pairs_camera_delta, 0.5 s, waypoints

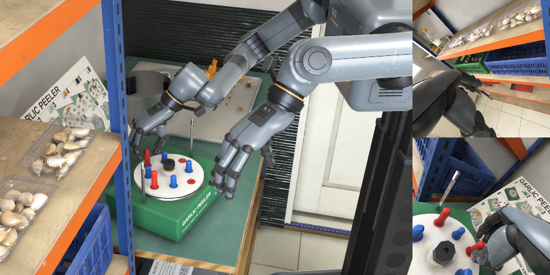R -152 36 1448, -12 84 54, -91 12 -39, 23, tips 17 27 123, 25 66 124, 6 68 124, -13 40 62. L 68 60 970, -3 84 55, 81 -30 50, 96, tips 17 13 122, 29 -106 123, 6 -107 125, -18 -107 121. Base. Camera 958, 3 -84 -54

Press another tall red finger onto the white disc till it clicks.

R: position x=+2 y=-16 z=-10 rotation rx=+0.0 ry=+0.0 rz=+0.0 grip=+1 thumb thumb_x=+0 thumb_y=-1 thumb_z=+0 index index_x=+0 index_y=+0 index_z=+0 middle middle_x=+0 middle_y=-1 middle_z=+0 ring ring_x=+0 ring_y=+0 ring_z=+5 | L: position x=+0 y=+0 z=+1 rotation rx=+0.0 ry=+0.1 rz=+0.0 | base forward=+0 left=+0 turn_left=+0.0
